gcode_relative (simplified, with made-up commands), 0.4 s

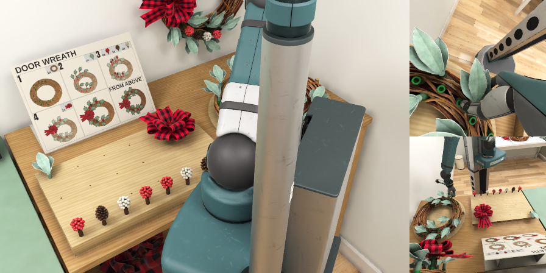R 139 -535 52, 32 -51 -80, -43 67 -60, 2, tips 35 40 123, 17 70 108, 6 43 74. Base. Camera -165 583 940, 34 -69 -64, -91 -42 -3

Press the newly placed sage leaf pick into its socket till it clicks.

G91 G1 X5.4 Y9.4 Z9.9 A0.0 B0.0 C-0.5 S1.3
M100 (thumb) -6.1 1.9 0.9
M100 (index) 0.1 1.4 0.1
